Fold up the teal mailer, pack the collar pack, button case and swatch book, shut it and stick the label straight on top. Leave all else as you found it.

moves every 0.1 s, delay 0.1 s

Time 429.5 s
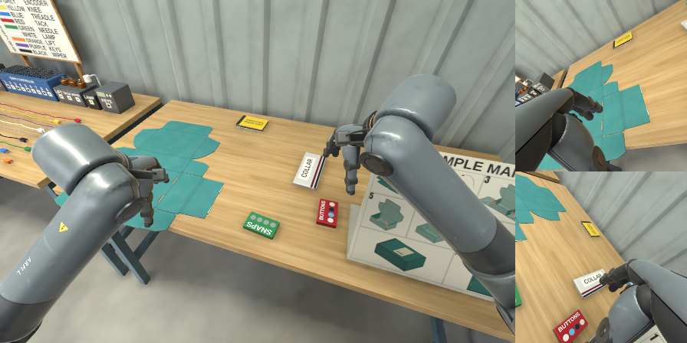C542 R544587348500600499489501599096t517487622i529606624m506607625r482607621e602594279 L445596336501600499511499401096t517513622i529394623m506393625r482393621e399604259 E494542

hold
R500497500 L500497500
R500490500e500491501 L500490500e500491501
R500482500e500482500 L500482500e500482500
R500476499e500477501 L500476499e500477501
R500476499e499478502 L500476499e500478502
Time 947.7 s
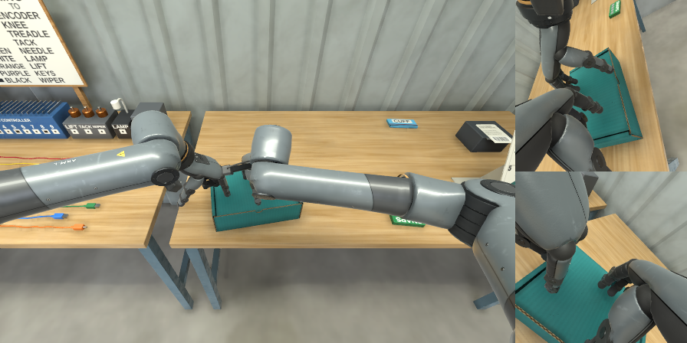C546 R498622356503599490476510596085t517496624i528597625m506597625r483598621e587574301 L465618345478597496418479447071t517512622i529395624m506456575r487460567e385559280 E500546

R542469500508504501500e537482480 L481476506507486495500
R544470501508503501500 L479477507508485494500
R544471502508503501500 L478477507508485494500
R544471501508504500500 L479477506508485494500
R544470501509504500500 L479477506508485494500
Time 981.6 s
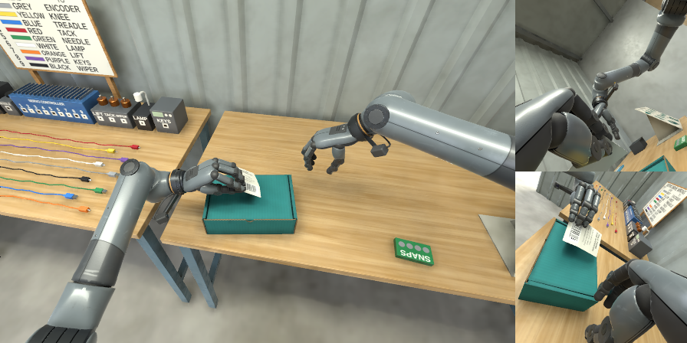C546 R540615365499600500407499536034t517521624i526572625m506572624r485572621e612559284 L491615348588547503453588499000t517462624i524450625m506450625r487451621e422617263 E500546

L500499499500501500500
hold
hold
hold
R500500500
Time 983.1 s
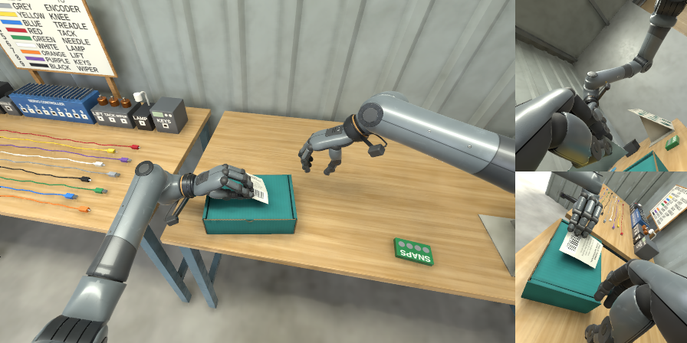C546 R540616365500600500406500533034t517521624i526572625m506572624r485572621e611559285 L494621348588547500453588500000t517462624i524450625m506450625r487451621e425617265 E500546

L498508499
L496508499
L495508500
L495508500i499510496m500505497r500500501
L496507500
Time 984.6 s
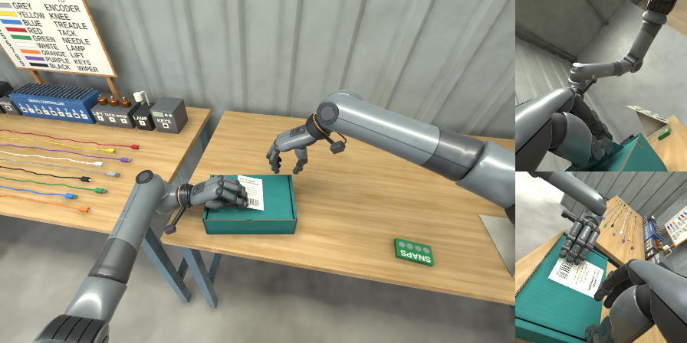C546 R517618367500600499402500519034t517521624i526572625m506572624r485572621e599563296 L490631347588547500453588500000t517462624i524450625m506450624r487451622e426617265 E500546

R465502498499492501500
R465502498499491501500
R465503498498491501500
R467504498498492501500
R477510498499495501500e480503508
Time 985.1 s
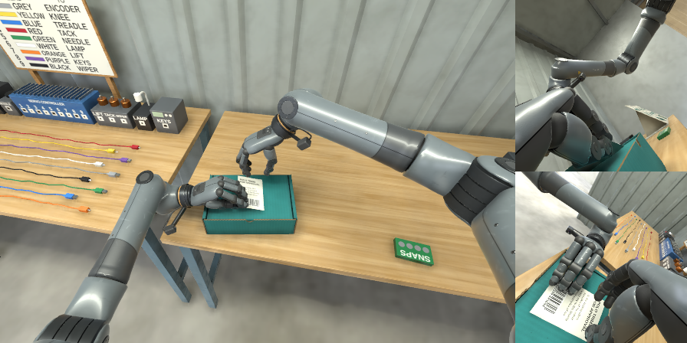C546 R497619366499600495400499503034t517521624i526572625m506572624r485572621e583567305 L490631348588547500453588500000t517462624i524450625m506450624r487451622e425617265 E500546

R489515499500498501500
R497511500
R500504500500500500500
hold
hold
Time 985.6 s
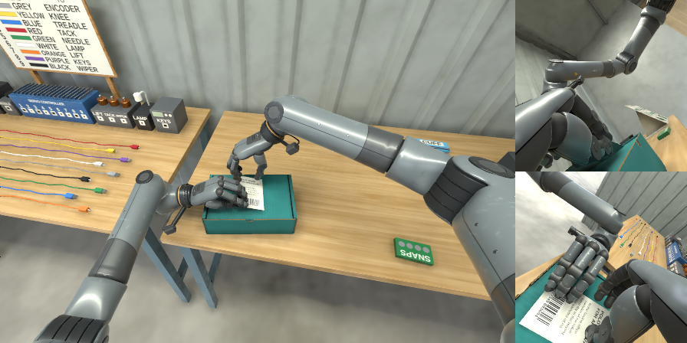C546 R492624366498600495400498499034t517521624i526572625m506572624r485572621e577568307 L490631348588547500453588500000t517462624i524450625m506450624r487451622e425617265 E500546

hold
hold
L499500499500501500500
L499501499500502500500
L499501500500502500500
hold
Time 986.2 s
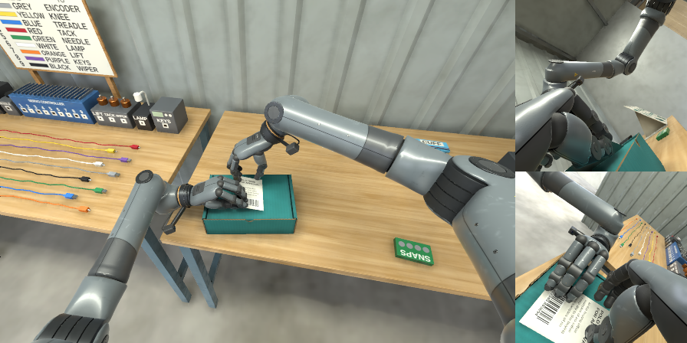C546 R492624366498600495400498499034t517521624i526572625m506572624r485572621e577568307 L489631347588547499453588501000t517462624i524450625m506450624r487451622e425616266 E500546

hold
hold
R500507499
R500514499
R500515499 Lm500504498r500503499
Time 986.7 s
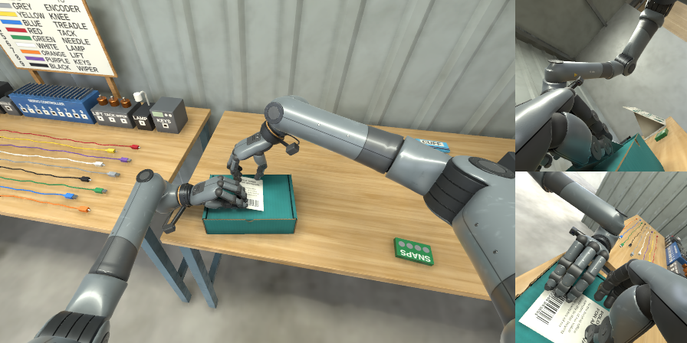C546 R492625366498600495400498499034t517521624i526572625m506572624r485572621e577569307 L489631347588547498453588501000t517462624i524450625m506450624r487451622e425616266 E500546

R500511500
R500509499
R500508499
R500508499
R500508500
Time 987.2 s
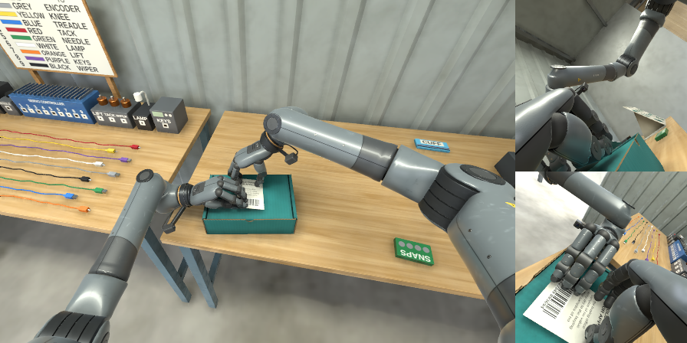C546 R492631365498600495400498499034t517521624i526572625m506572624r485572621e576572306 L489631347588547498453588501000t517462624i524450625m506450624r487452622e425616266 E500546

R500505500
hold
hold
R500503500
R500505500m500500501
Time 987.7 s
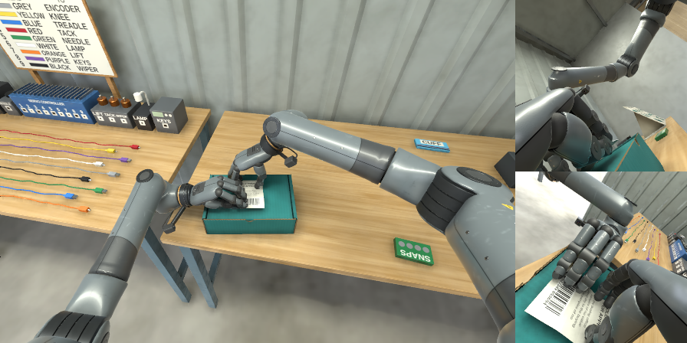C546 R492633365498600495400498499034t517521624i526572625m506572624r485572621e576573306 L489631347588547498453588501000t517462624i524450625m506450624r487452621e425616266 E500546

hold
hold
Rt500501499 L500499500t501492497i500506498m500502499r500501499
L500498500t500501500i500501500m500501500r500501500
L500498500i500499500m500499500r500499500
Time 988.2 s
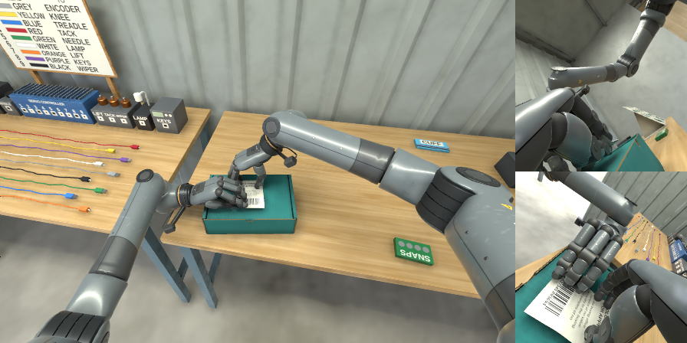C546 R492633366498600495400498499035t517520624i526572625m506571624r485572621e576573306 L489631348588547498453588501000t516462624i524449625m506450624r487452621e425616267 E500546

Rm500502501 Lt500501500i500495501m500498500r500498500
Lt500501500m500496500r500496500
Rm500503501 Lt500501500i500497500m500496500r500496500
Rt500500501 Lt501506499i501487500m500490500r499487501
Lt501507499i501486500r499489500
